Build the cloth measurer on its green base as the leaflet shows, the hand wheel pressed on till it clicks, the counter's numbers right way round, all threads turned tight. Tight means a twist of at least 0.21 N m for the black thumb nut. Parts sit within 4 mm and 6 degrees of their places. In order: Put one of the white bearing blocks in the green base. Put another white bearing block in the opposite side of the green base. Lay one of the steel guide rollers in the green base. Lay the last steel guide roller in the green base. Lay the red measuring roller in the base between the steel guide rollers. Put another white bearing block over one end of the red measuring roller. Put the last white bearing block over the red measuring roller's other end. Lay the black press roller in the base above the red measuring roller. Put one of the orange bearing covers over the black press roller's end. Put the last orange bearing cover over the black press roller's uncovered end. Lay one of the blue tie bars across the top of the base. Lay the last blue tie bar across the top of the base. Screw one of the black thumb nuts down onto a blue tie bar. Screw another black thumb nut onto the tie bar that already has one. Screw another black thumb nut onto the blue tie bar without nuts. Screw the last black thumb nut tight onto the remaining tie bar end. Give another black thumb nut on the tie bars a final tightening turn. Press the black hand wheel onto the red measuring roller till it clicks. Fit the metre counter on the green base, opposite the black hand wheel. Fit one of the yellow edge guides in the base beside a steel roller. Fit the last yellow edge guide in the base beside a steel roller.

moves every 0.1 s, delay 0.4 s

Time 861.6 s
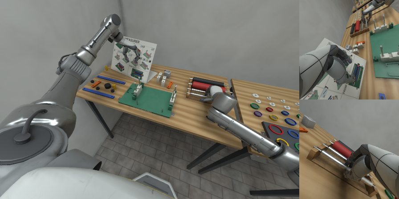C548 R593624368514592538531460586017t515531635i525564636m506565635r489563631e626600252 L464590426500600500401500484040t514477634i525421635m506421635r488421631e413561345

Rt502518495i499491497m500496497
Rt503527491i499486495m499493496r500497499
Rt503528490i498486495m499491496r500496499
Rt503527490
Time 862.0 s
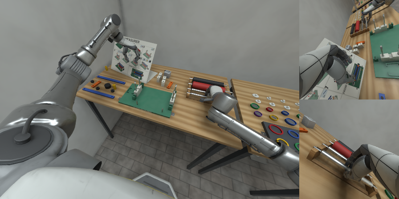C548 R593624368514592538531460586016t515531635i524565636m507562637r489563631e626600252 L464590426500600500401500484040t514477634i525421635m506421635r488421631e413561345

Rt503526490i498486494
Rt502526490
Rt502526490r500495498
Rt502526490
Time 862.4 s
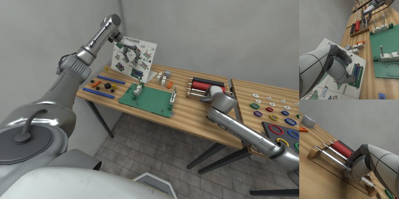C548 R593625368514592538531460586012t516534634i524562635m506563636r489562631e626600252 L464590426500600500401500484040t514477634i525421635m506421635r488421631e413561345

Rt502526490
Rt502527490r500496499
R500498499t502527490
Rt502527490
R500498499t502527490
Rt502527490r500495498
Rt502527490
Rt502527490
R500490498t502527490
R499475499t502527490
R495461500t502527490
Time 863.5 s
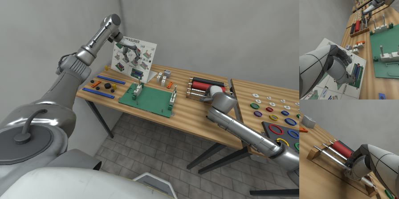C548 R593625368514592538531460586012t516534634i525562635m506562635r488562631e626600252 L464590426500600500401500484040t514477634i525421635m506421635r488421631e413561345

R488452501t502527490m500491496e502478520
R479451504t502527490e497478526
R470457507t502527490e488483532
R461468509t501527490e480488536
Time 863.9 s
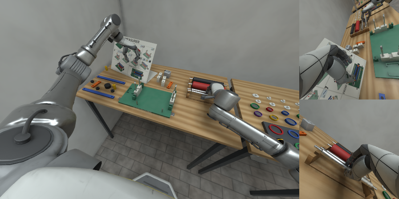C548 R591615368514592538531460586012t516534634i525562635m506562635r488561631e627596255 L464590426500600500401499484040t514477634i525421635m506421635r488421631e413561345

R454479511t501527490e474493537
R451488512t501527490e469498536
R449494512501499500500t501527490e465500534
R449497512t501527490e463501531
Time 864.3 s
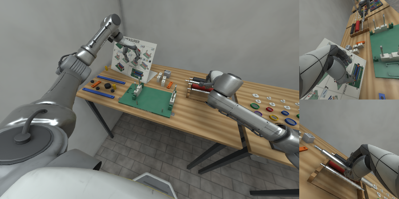C548 R579598371514592538531460586012t516534634i525562635m506562635r488561631e623588268 L464589426500600500401499484040t514477634i525421635m506421635r488421631e413561345

R449498511t501527490e461500529
R449499511t501527491e460498528
R449499512t501527491e459497526
R450499512t501527490e458496523
